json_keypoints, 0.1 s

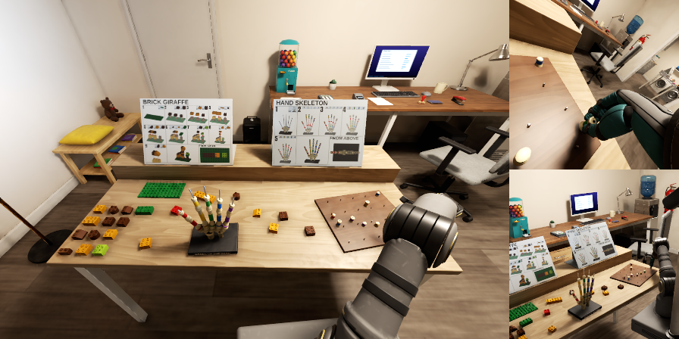R 437 -473 808, 13 7 -99, 47 -88 0, 5, tips 13 30 105, 20 47 105, 5 48 106. Base. Camera 26 151 1415, 78 -6 -62, -7 -100 0
{"arm": {"points": [421.6, -480.6, 927.2, 430.9, -461.7, 808.4, 442.5, -483.5, 808.5], "thumb": [12.9, 30.4, 105.0], "index": [20.4, 47.4, 105.1], "middle": [5.2, 48.0, 105.7]}, "base": [0.0, 0.0, 0.000]}

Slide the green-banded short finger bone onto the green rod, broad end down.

{"arm": {"points": [422.4, -448.5, 956.4, 432.4, -432.0, 837.5, 442.1, -449.5, 837.6], "thumb": [12.6, 35.4, 103.7], "index": [19.9, 45.6, 104.5], "middle": [5.0, 44.8, 104.7]}, "base": [0.1, 0.2, 0.000]}
